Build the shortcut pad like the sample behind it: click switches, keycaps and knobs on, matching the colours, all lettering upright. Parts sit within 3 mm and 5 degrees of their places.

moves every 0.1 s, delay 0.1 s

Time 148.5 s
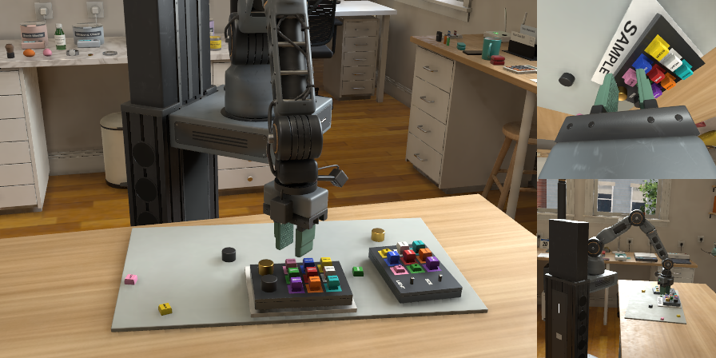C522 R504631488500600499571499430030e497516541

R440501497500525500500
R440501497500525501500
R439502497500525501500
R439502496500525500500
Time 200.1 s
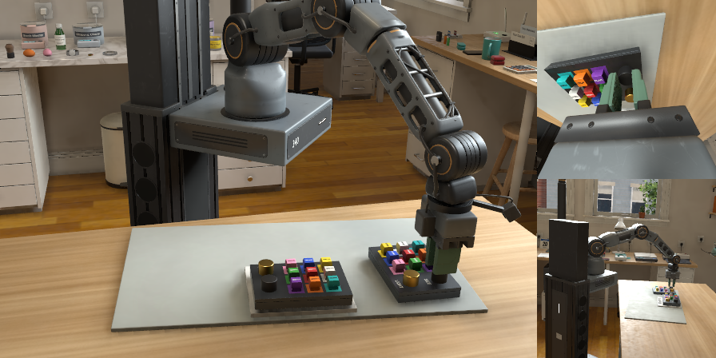C522 R572635480500600499518499402011e533540540

hold
hold
R500502500
R500507500
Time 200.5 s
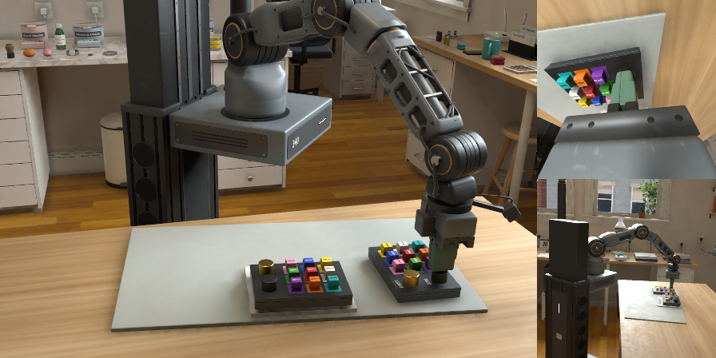C522 R572635480500600499518499402000e533540540

R500513500
R500514500
R500517500
R500518500
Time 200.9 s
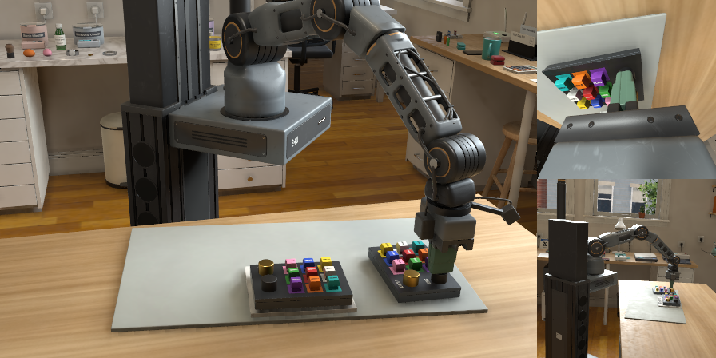C522 R572636480500600499518499402000e533541539

R500517500
R500511500
R500505500
R500503500
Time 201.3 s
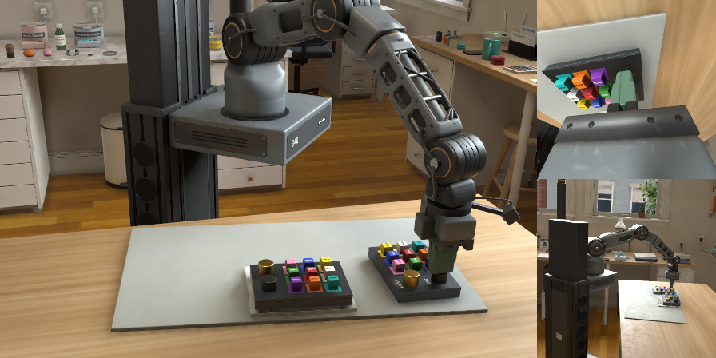C522 R572636480500600500518500402000e533541540

R500502500
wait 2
R500493500
R500483501500500500540
R499468502500500499540
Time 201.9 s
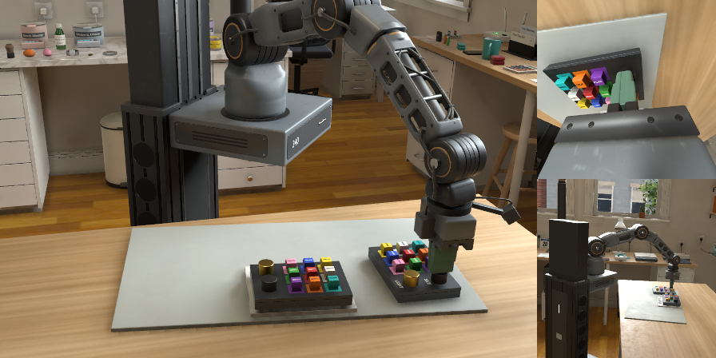C522 R572634480500600499518499402000e533538540

R496459506500500500540
R489456516500500500540
R483461527500500500540
R479477532500500500540
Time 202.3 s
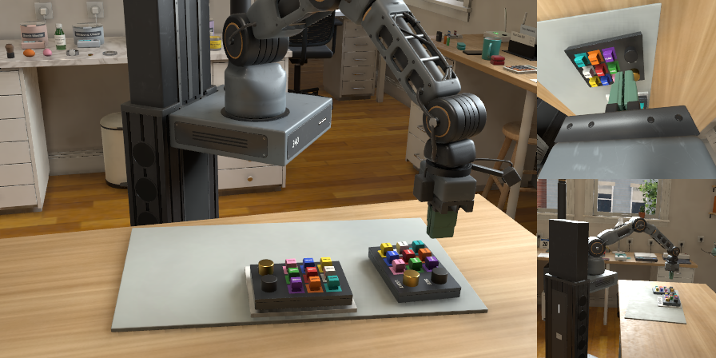C522 R568616486501600499518499402010e528520548

R478495533501500500540
R483506525501500501540
R489508516500500501537
R495507508
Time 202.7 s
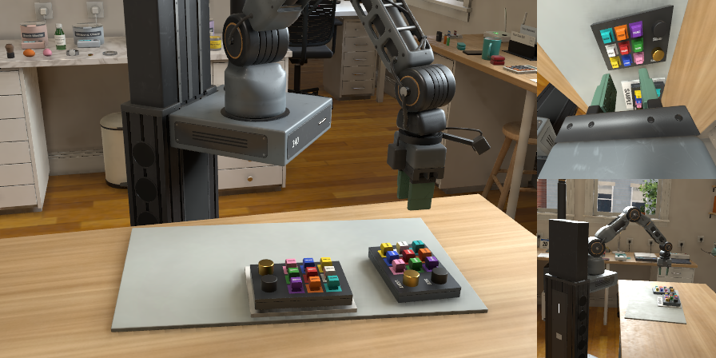C522 R560613498500600499518499402046e524512554

R498504503
R500503501
R500502500
hold
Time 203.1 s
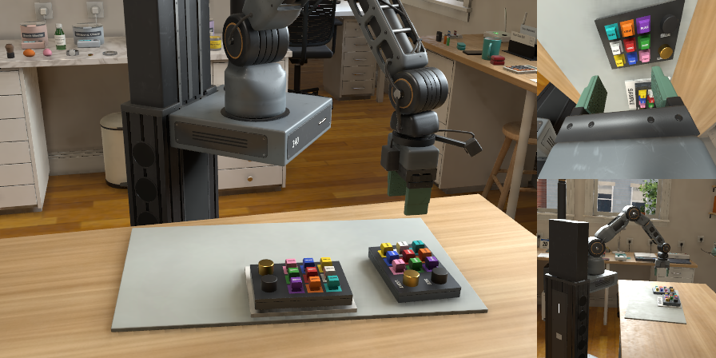C522 R560614499500600499518499402070e524512554

hold
hold
hold
hold
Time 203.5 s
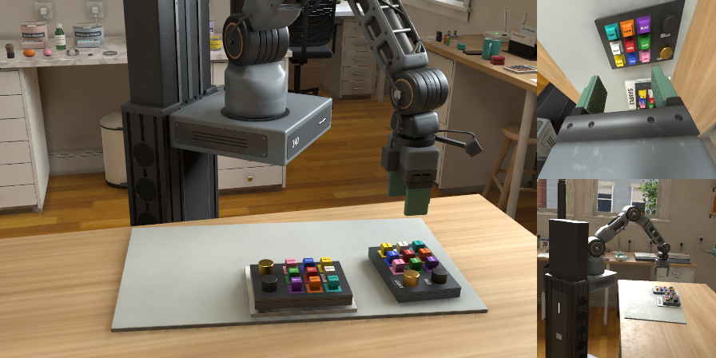C522 R560614499500600499518499402070e524512554

hold
hold
hold
hold
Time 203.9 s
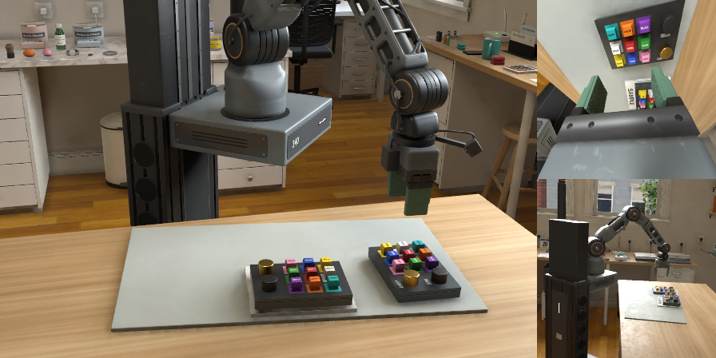C522 R560614499500600499518499402070e524512554

done
